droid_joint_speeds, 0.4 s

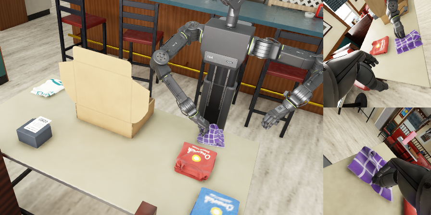R joints 72 20 -115 85 116 -26 -60, 418 39 15, -1 7 -100, -18 98 7, 0, tips 11 37 104, 17 41 105, 4 38 106, -11 38 103, -24 40 92. L joints 102 91 -112 112 108 -49 -38, 427 357 212, 0 0 -100, -65 76 0, 59, tips 13 -4 105, 18 -75 106, 3 -75 105, -10 -76 102, -23 -77 91. Torso joints 787. Base. Camera 1671 240 1031, -77 -28 -58, -40 91 9

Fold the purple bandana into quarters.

[0.06, 0.02, -0.01, 0.07, -0.02, 0.00, 0.07, 1.00, 0.000, 0.000, 0.000, 0.000, 0.000, 0.000, 0.000, 0.000, 0.000, 0.000, 0.000, 0.000, 0.000, 0.000, 0.000, 0.00, 0.00, 0.00, 0.00, 0.00, 0.00, 0.00, 0.26, 0.000, 0.000, 0.000, 0.000, 0.000, 0.000, 0.000, 0.000, 0.000, 0.000, 0.000, 0.000, 0.000, 0.000, 0.000, 0.000, 0.000, 0.000, 0.000]
